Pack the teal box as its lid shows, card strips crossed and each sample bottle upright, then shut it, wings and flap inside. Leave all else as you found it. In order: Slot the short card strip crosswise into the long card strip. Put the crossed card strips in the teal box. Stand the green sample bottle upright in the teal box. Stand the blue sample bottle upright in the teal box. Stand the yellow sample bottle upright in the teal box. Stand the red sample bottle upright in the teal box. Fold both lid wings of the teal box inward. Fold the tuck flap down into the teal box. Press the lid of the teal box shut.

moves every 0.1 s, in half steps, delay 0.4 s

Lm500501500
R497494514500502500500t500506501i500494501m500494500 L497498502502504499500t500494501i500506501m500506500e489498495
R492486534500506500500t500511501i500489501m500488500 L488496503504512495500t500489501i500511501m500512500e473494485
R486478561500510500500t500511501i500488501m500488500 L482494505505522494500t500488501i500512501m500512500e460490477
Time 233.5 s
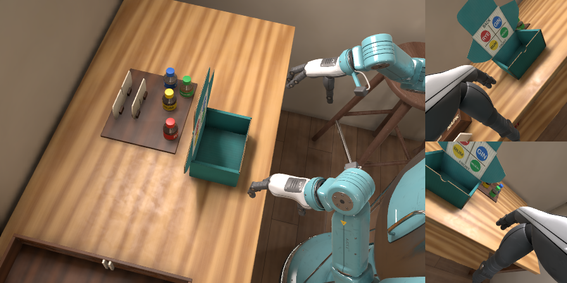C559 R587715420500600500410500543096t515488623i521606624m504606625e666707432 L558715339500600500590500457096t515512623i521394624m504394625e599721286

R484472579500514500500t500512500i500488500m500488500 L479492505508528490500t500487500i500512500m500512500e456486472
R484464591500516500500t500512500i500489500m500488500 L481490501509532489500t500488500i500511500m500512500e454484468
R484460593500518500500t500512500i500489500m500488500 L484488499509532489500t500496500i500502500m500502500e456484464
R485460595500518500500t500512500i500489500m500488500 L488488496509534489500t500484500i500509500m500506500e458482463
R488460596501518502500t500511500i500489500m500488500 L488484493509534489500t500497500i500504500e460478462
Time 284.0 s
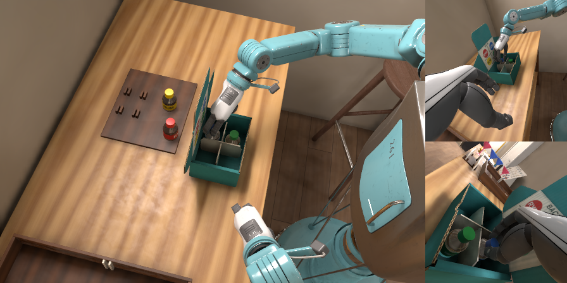C559 R523730397478597493445482418017t516529624i521561625m504562625e608695452 L542699316529594518552500415057t515489625i521417626m504417625e578702251

Rt500498500i500502500m500502500
Rt500496500i500504500m500504500
Rt500498500m500503500
hold
hold
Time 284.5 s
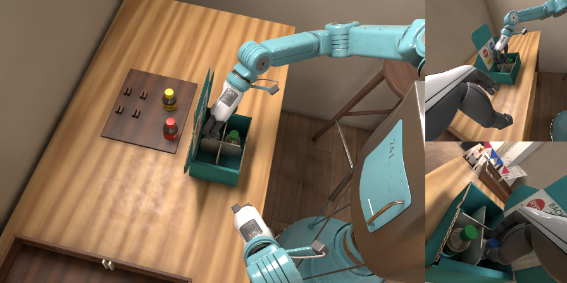C559 R523731397478597493445482418022t515527624i521563625m504564625e609696452 L542699316529594518552500415057t515489625i521417626m504417625e578702251

hold
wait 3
R501474502
R505448504
R525428512m500501500
R545424523t500498500i500503500m500503500
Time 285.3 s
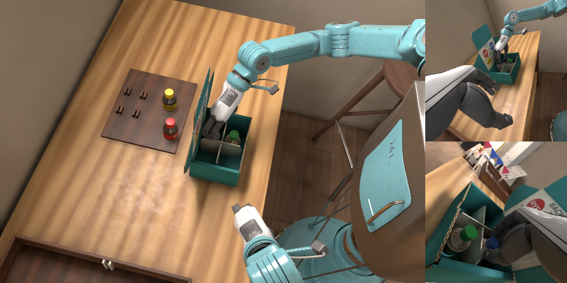C559 R523731397478597493445482418028t515524624i521567625m504568626e609696452 L542699316529594518552500415057t515489625i521417626m504417625e578702251

R551422543500502500500t500495500i500507500m500506500
R545426559
R525428572m500504500
R504430580499502498500
R482436583
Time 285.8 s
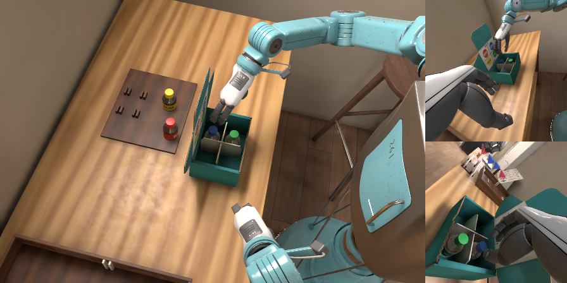C559 R529716401478597493445482419030t515524624i521568625m504570625e611690457 L542699316529594518552500415057t515489625i521417626m504417625e578702251

R460444580500502500500
R434466567502502499500
R415490549502502499500
R406522525
R407548505
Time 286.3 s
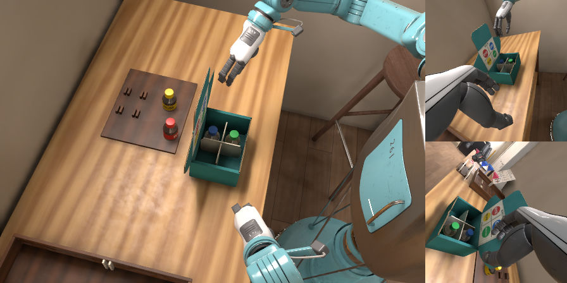C559 R531698421478597493443482420039t515520624i521574625m504575626e617679467 L542699316529594518552500415057t515489625i521417626m504417625e579702251

R413568494501502502500
R420578489
R426582488
R432580489
R444570490
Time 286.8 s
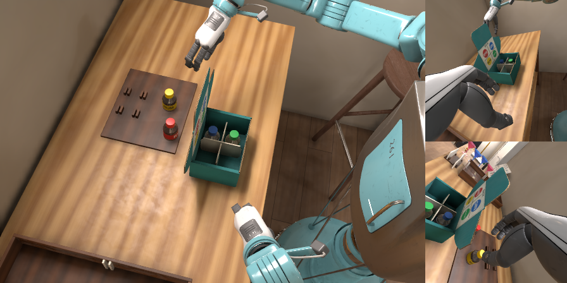C559 R509701429479598493443482420040t515520624i521574625m504575626e600678459 L542699316529594518552500415057t515489625i521417626m504417625e578702251

R458554492
R478530496
R493512497
R499502498
hold
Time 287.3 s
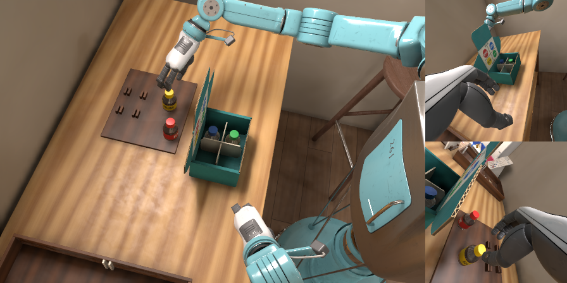C559 R493718427478597493442482420040t515520624i521574625m504575626e585679444 L542699316529594518552500415057t515489625i521417626m504417625e578702251

hold
R503516501t500502500m500499500
R504532499t500507499i499497499m500498499
R503540501t500502500i500498500m500497500
R500534500t500503500m500498500
R500520500t501507499i500496500m500497500
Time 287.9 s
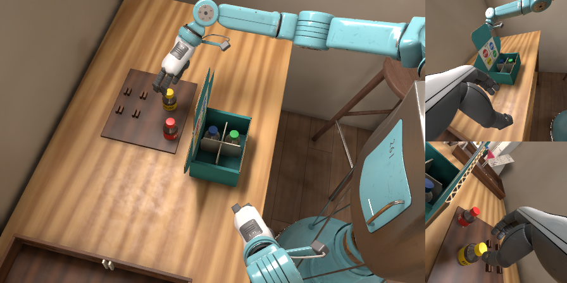C559 R491722426478597494442482420040t515520624i521574625m504575626e582679440 L542699316529594518552500415057t515489625i521417626m504417625e578702251

Rt500501500i500500501m500499500
Rt500497500
Rt499499501i500499500m500497500
Rt500503501i500493500m500495500
Rt500504500m500495500
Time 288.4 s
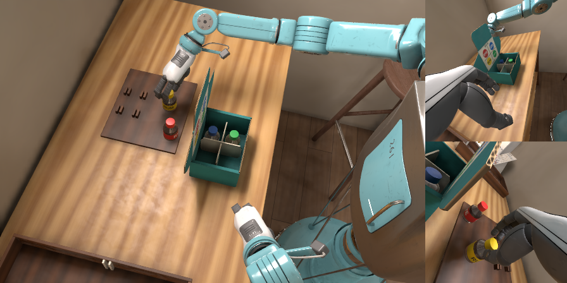C559 R491730426478597494442482420031t515525624i521571625m504572625e582681438 L542699316529594518552500415057t515489625i521417626m504417625e578702251

Rt500505500i500494500m500495500
Rt500505500i500493500m500495500
Rt499500500i500494500m500495500
Rt500501499i500498499m500499499
Rt501508498i499495498m500499499
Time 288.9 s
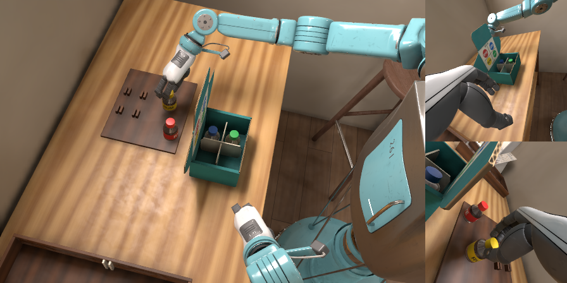C559 R491730426478597494442482420024t515527625i521566626m504567625e582681439 L542699316529594518552500415057t515489625i521417626m504417625e578702251

Rt501516496i499493497m500498499
Rt502518495i499490497m500496499
Rm501495498
Rt501511497i500492497m501496498
hold
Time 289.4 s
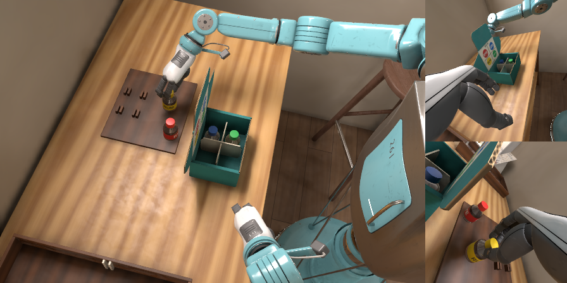C559 R491730426478597494442482420020t515527625i521562626m504563625e582681439 L542699316529594518552500415057t515489625i521417626m504417625e579702251

Rm500496499
Ri499492498
hold
R500486500
R503462501
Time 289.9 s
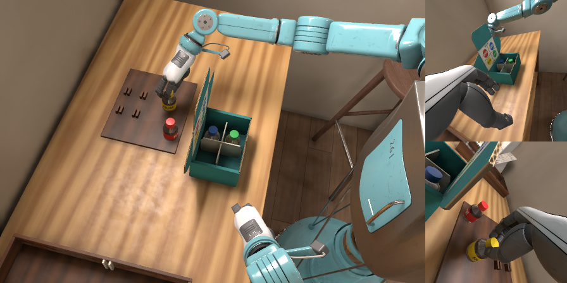C559 R491730426478597494442482420018t515530624i521562625m504563625e582681439 L542699316529594518552500415057t515489625i521417626m504417625e578702251

R514436510
R536422524500502500500e539490561
R556424537499504498500t502513496i500491497e557492573
R574434544t502515496i500490497m500495498
R586444545t502516495i499489496
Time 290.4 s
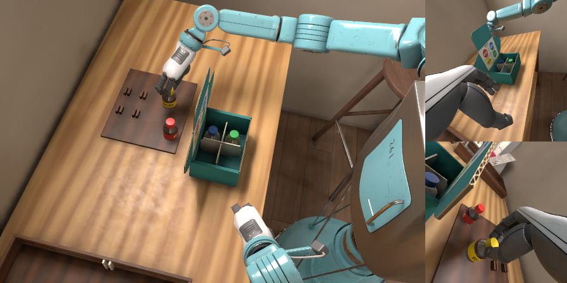C559 R491727426478597494442482421018t515530624i521562626m504563625e583681440 L542699316529594518552500415057t515489625i521417626m504417625e578702251

R594454542500500500500
R598462527
R601466506
R594474475
R576486438499498498500
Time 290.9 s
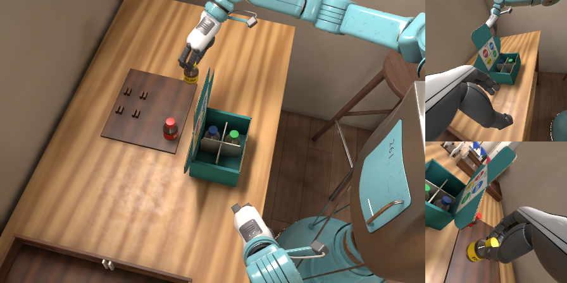C559 R509707436478597495440482422017t515530624i521562625m504563625e598679457 L542699316529594518552500415057t515489625i521417626m504417625e578702251

R553496411
R531502396499496498500
R515508391
R505512387499496498500
R499514389
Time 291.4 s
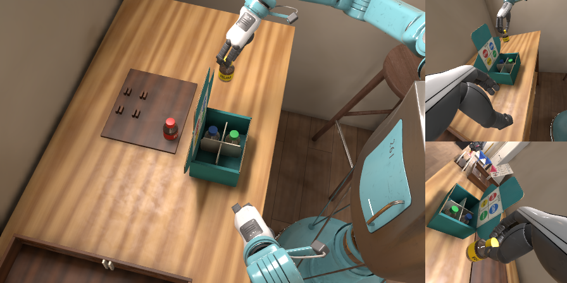C559 R532701430478597495441483421017t515530624i521562625m504563625e620677469 L542699316529594518552500415057t515489625i521417626m504417625e578702251

R495514390498496501500
R493516391
R494518392500498500500
R493516405500498500500
R494512424
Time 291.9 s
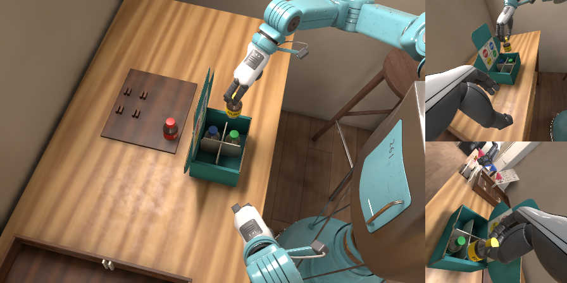C559 R535704402479598494442483420017t515530624i521562625m504563625e614683464 L542699316529594518552500415057t515489625i521417626m504417625e578702251

R496508452
R498504479500498500500
hold
hold
hold
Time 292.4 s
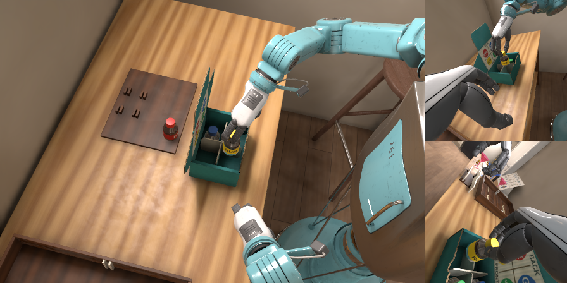C559 R533708377479598494444483419017t515530624i521562625m504563625e601691450 L542699316529594518552500415057t515489625i521417626m504417625e578702251

hold
R503518501498500501500
R503536501
R503550501
R501554502501500502500
R503558501
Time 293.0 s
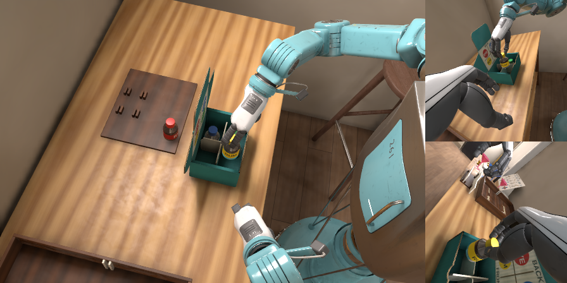C559 R533708376479598494445483418017t515530624i521562625m504563625e600692449 L542699316529594518552500415057t515489625i521417626m504417625e578702251

R500556500
R500548500
R500538500
R500528500
R500520500t500512497i500492498
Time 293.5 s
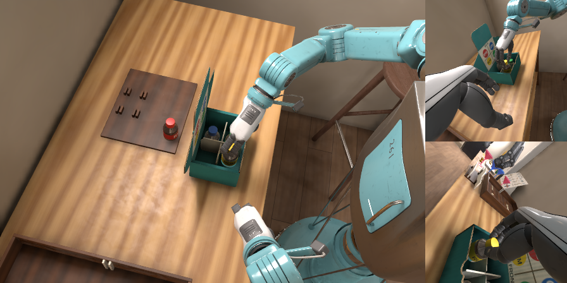C559 R534719376479597494445482418017t515530624i521562625m504563625e605697449 L542699316529594518552500415057t515489625i521417626m504417625e578702251

R500510500t500504499i500497499m500499499
Rt500499500i500501500m500501500
Rt500499500
Rt500499500i500502500m500502500
Rt500498500i500502500m500503500
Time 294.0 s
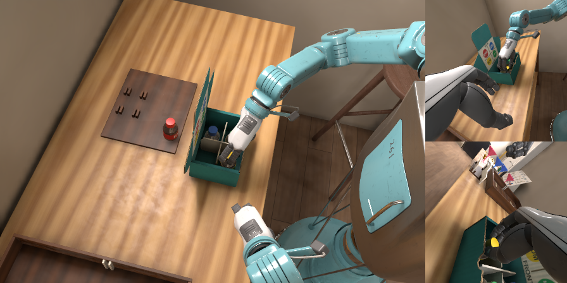C559 R534730376478597494445482418018t515530624i521562625m504563625e608700447 L542699316529594518552500415057t515489625i521417626m504417625e578702251

Rt500496500i500504500m500504500
Rt500497500
hold
Ri500502500
hold
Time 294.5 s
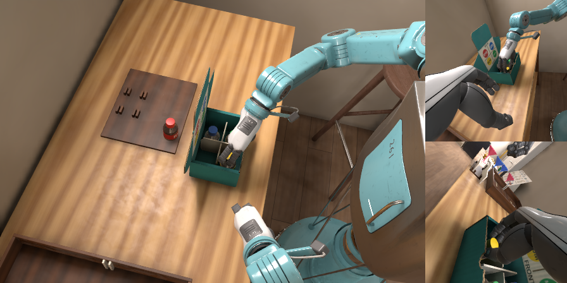C559 R534731376478597494445482418022t515527624i521564626m503565625e608700447 L542699316529594518552500415057t515489625i521417626m504417625e578702251

R501500502
hold
hold
Rm501501500
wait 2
R500476500
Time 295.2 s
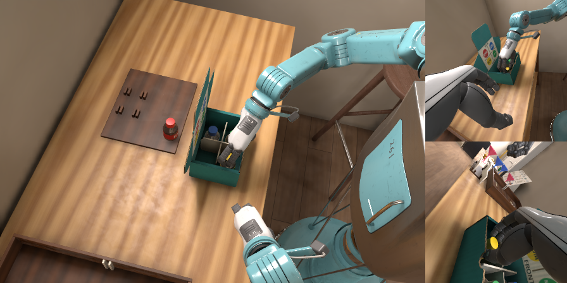C559 R534731376478597494445482418029t515524624i521569626m504569625e608700448 L542699316529594518552500415057t515489625i521417626m504417625e578702251

R501448504
R503426522
R508418540t500498500i500503500m500502500
R510420564t500495500i500506500m500505500
R508430579499498498500i500505500
R506440590
R504446594500498500500
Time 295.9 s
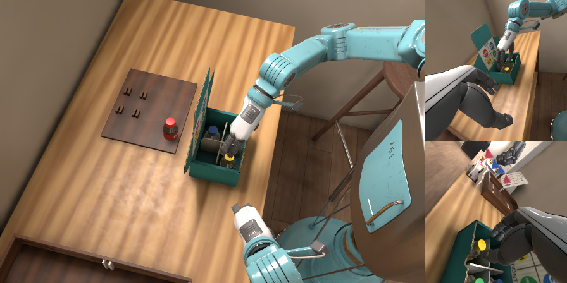C559 R534719379478597494445482418030t515524624i521569626m504569625e606696450 L542699316529594518552500415057t515489625i521417626m504417625e578702251

R499450598
R492452598
R481456596
R467462593
R442476578
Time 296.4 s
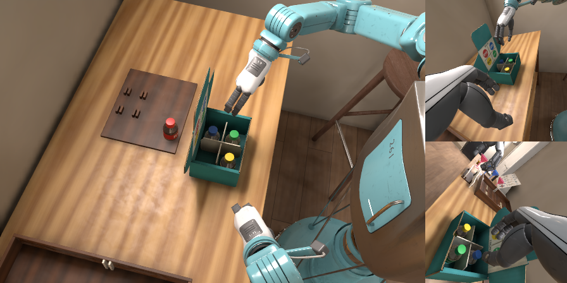C559 R536702401478597493446482418040t515520624i521574626m504574625e612683463 L542699316529594518552500415057t515489625i521417626m504417625e578702251

R420490557
R405512521
R404530491502502499500
R412548463
R423558448501504502500
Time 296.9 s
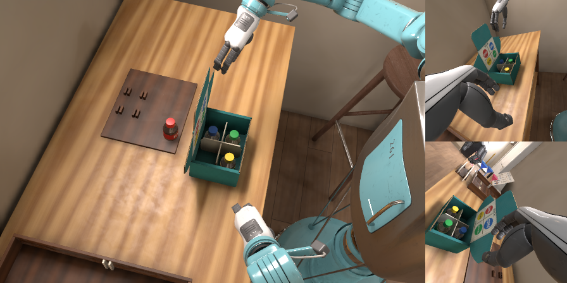C559 R529693423478597493446482418040t515520624i521574626m504574625e613676467 L542699316529594518552500415057t515489625i521417626m504417625e578702251

R436568437
R445572433
R454574432501502502500
R460572435
R470560445
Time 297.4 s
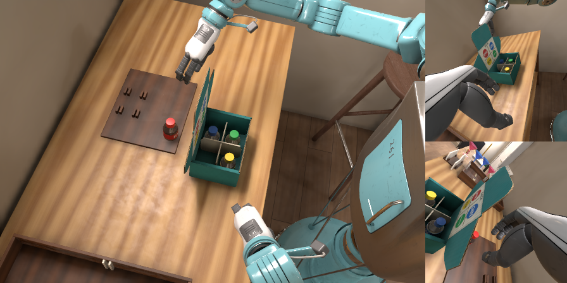C559 R504703419479597493445482418040t515520624i521574626m504574625e594678454 L542699316529594518552500415057t515489625i521417626m504417625e578702251

R479546459501502502500
R490524478
R497508492
R502500499500500500500
hold
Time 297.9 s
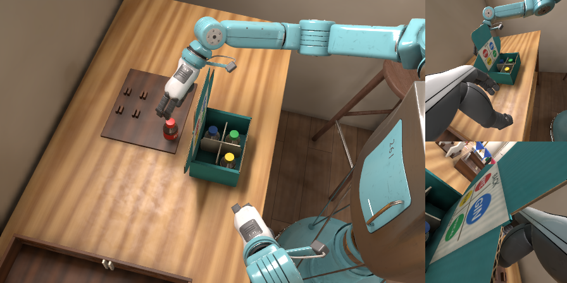C559 R494720403479597493444482419040t515520624i521574626m504574625e585684440 L542699316529594518552500415057t515489625i521417626m504417625e578702251

R500500500
L495500503499504503500e495494496
L488500511501512509500e489484491
L478498517500520514500e481480496
L473498524501526519500e475484510
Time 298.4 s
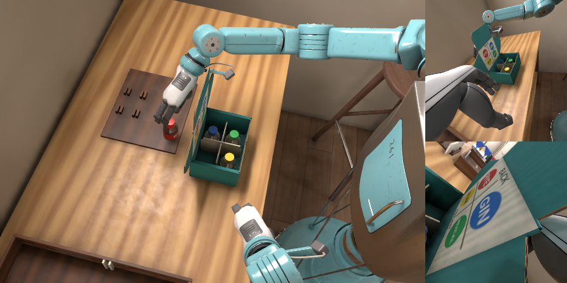C559 R493722401478597494444482419040t515520624i521574626m504574625e584685438 L542699316529594518552500415057t515489625i521417626m504417625e578702251

L469500529503530522500
L467500530501530523500
L466498528501530523500
L466498528501530523500
L468500527501530523500
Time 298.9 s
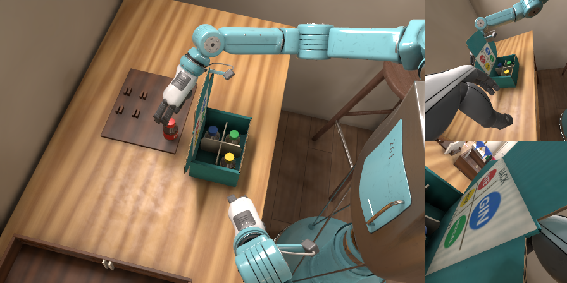C559 R493722401478597494444482419040t515520624i521574626m504574625e584685437 L537699320521597514538506408057t515489625i521417626m504417625e574698251

L468500527501532523500
L466498525501532523500
L468498527501530523500
L468500527501530523500
L468500527502530525500
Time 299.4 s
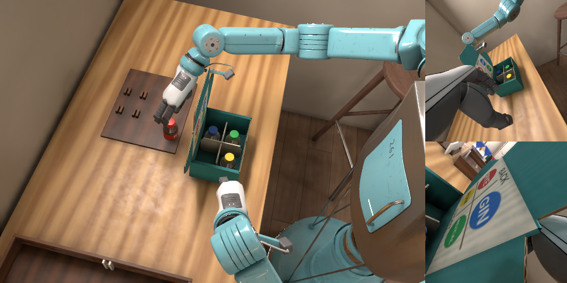C559 R493722401478597494444482419040t515520624i521574626m504574625e584685438 L528699327504599512509512401057t515489625i521417626m504417625e568695258

L466500525502530525500
L466500525501532523500
L465500526501532523500
L468500527501532523500
L466500525501530523500
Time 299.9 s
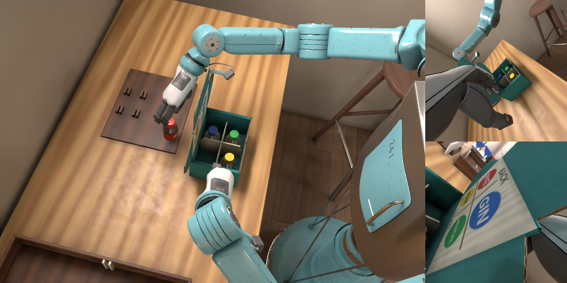C559 R493722401478597494444482419040t515520624i521574626m504574625e584685438 L519698334488598514481512402057t515489625i521417626m504417625e562691265

L466500525501530523500
L470500523502526521500
L478500517501520516500
L485500510501514512500
hold
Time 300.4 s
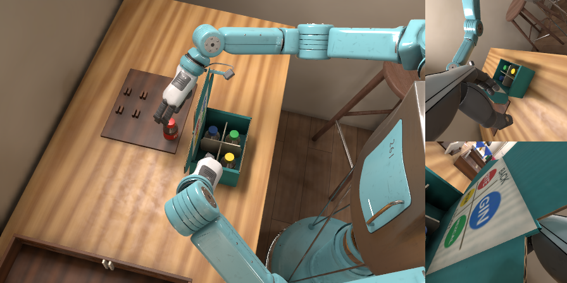C559 R493722401478597494444482419040t515520624i521574626m504574625e584685438 L510698341473594521452506412057t515489625i521417626m504417625e556686272

hold
L500500500
hold
R500502500t500503500i500497500m500497500
R503516501t501506499i500497499m500499499
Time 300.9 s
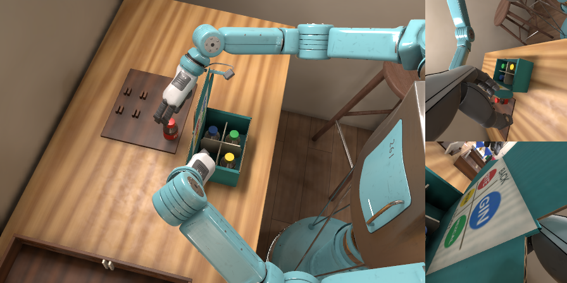C559 R493722401478597494444482419040t515520624i521574626m504574625e584685438 L504698345465590527438500422057t515489625i521417626m504417625e554682277

R503530501t500502500i500498500m500498500
R503534501i500499500
R502532499
R500520500
R500512500t500502500i500497500m500497500
Rt500505500i500495500m500495500
Ri500495500m500495500
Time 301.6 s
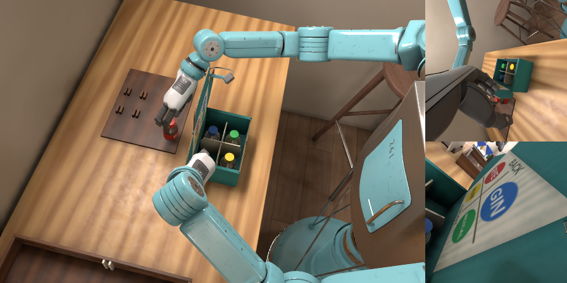C559 R493727401478597494444482419034t515523624i521572625m504572625e585687437 L504698345465590527438500421057t515489625i521417626m504417625e554682277

Rt500505500i500495500m500495500
Rt500504500i500495500m500495500
Rt500504500i500495500m500495500
Rt500504500i500499500m500495500
Rt500501500i500498500m500499500
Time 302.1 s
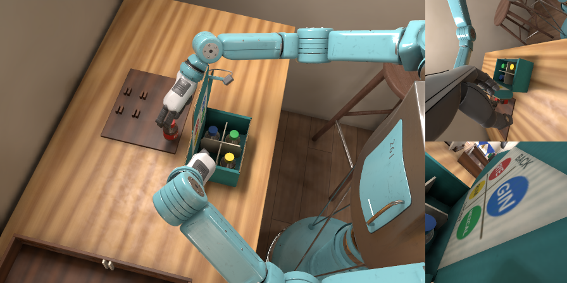C559 R493729402480598494444484419026t515526624i521567625m504567625e584687436 L504698345465590527438500421057t515489625i521417626m504417625e554682277

Rt500506498i499495498m500499499
Rt501512496i499491497m500497498
Rt501517495i499489497m500495498
Rt502516495i500490497
Ri500489497m500495498
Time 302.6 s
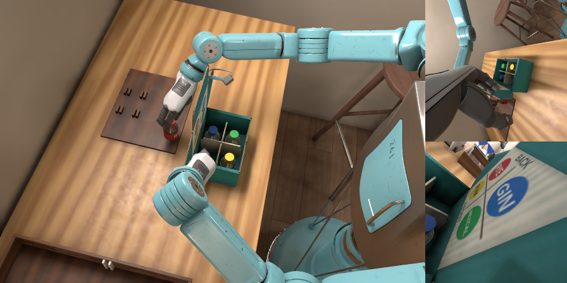C559 R493728401480598494444483419019t515529625i521563626m504563626e584687436 L504698345465590527438500421057t515489625i521417626m504417625e554682277

hold
hold
R500484500
R502456503
R505422518499500503500
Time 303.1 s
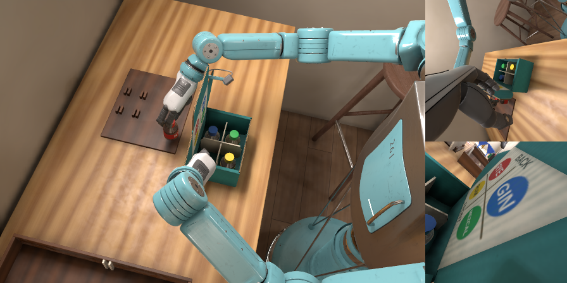C559 R493728401480598494444483419016t515531624i522562626m504562625e584687436 L504698345465590527438500421057t515489625i521417626m504417625e554682277

R510408532500498500500t500505499m500498500e503462537
R513400540500496500500t500504499i499497499m500498500e503456539
R518402544500494500500t499493504i500502502m500499502e503456537
R525402544t499495504i500501502m500499502
R532404543500496500500t499497503i500500502m500498502
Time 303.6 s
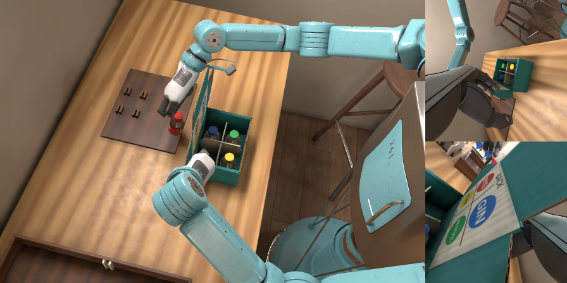C559 R494718404479597494444483419000t516543620i521554623m504557623e585685439 L504698345465590527438500421057t515489625i521417626m504417625e554682277

R529432531499496498500t500503501i500497501m500496501
R515470514t500505500i500495500m500495500
R501496502t501506498i500495498m500497498
Rt501512496i499491497m500495498
Rt501513495i499491496m500496498
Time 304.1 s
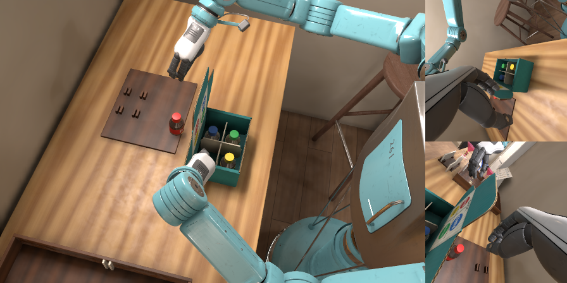C559 R500692415478597493447482417002t515538625i521555626m504555626e586674449 L504698345465590527438500421057t515489625i521417626m504417625e554682277

Rt500504499i500496499m500499500
R498510497500498500500t501501499i500499499m500502500
R496534491502492499500t500492501i501508501m500510501
R492562481503486498500t500481501i501518501m500518501
R489584473506482498500t500478501i500521500m500520501
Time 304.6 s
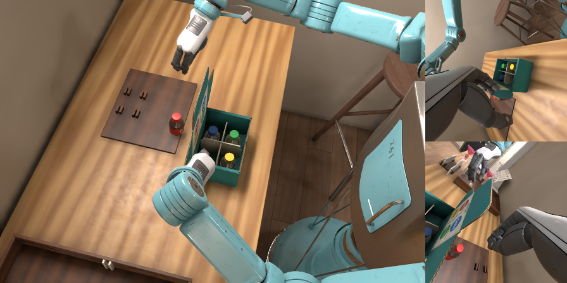C559 R501690416479598493448483416000t514543624i521551625m504550625e587672450 L504698345465590527438500421057t515489625i521417626m504417625e554682277

R487596470506478498500m500515500
R487598470506478498500
R488590472506480498500
R491572477504484499500
R495546486502490499500
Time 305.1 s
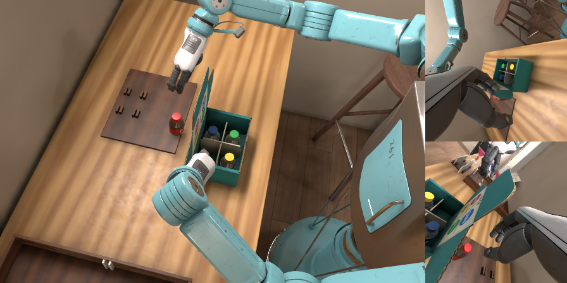C559 R500704411481598493457486411030t515524625i522570626m504569626e585676446 L504698345465590527438500421057t515489625i521417626m504417625e554682277

R498522494502496499500
hold
hold
R499514503t501503500i500497500m500498500
R499528503t501506499m500499500
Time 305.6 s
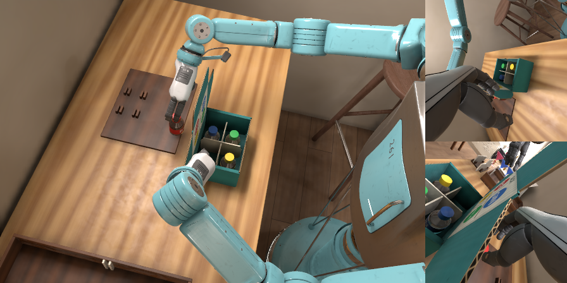C559 R497723406484598494470489405040t515519625i521574626m504574625e580679436 L504698345465590527438500421057t515489625i521417626m504417625e554682277

R500534500t501510498i500495499m500497499
R499528498t500501500i500499500m500498500
R500518500m500499500
hold
Rt500498500
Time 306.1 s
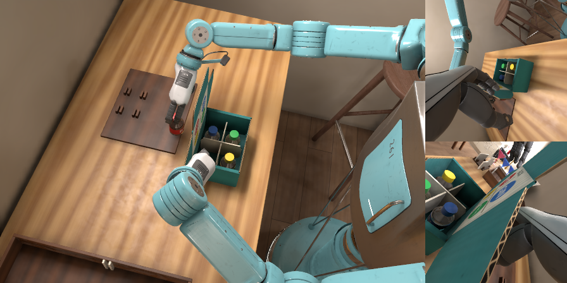C559 R497726406484599494470490405036t515522625i521572626m504573625e579680434 L504698345465590527438500421057t515489625i521417626m504417625e554682277

Rt500503500i500497500m500498500
Rt500505500i500494500m500495500
Rt500505500
Rt500505500i500494500m500495500
Rt500505500i500494500m500495500
Ri500494500m500495500
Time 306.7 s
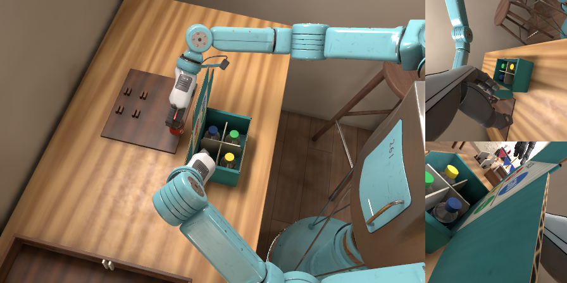C559 R497730406484599494470490405033t515523624i521571626m504571625e579681433 L504698345465590527438500421057t515489625i521417626m504417625e554682277

Rt500499500i500499500m500495500
Rt500505499i500496499m500499500
Rt501511497i499493498m500499499
Rt502517495i499490496m500498498
Rt501513496i499492497
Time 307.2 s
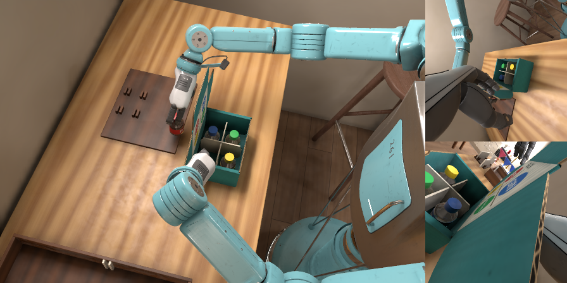C559 R497730406484599494470490405020t515529625i521563626m504564625e579681433 L504698345465590527438500421057t515489625i521417626m504417625e554682277

Rt501513497i500491497m500496499
Ri500490497
hold
Rt501513496m501496498
Rt501514496i499490497
